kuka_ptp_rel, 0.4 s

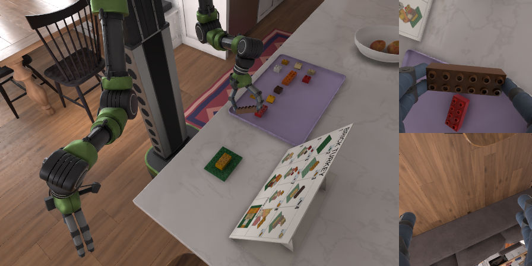R joints 55 29 88 -32 -115 -54, 387 -744 183, 27 -40 -88, 95 -6 32, 126, tips 0 -75 146, 12 74 147, -12 74 147. L joints -24 -2 113 25 -109 35, 467 -7 91, 52 -28 -81, -85 -25 -46, 89, tips 0 53 145, 12 -53 147, -12 -53 147. Torso joints 764. Base. Camera 827 -682 872, -43 45 -78, 78 63 -7

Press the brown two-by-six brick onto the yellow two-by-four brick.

R: PTP_REL {A1 0.02, A2 -0.05, A3 0.12, A4 0.00, A5 -0.04, A6 -0.05}
L: PTP_REL {A1 -5.30, A2 10.95, A3 -12.80, A4 11.06, A5 8.17, A6 32.74}
L: GRIP(74.2)
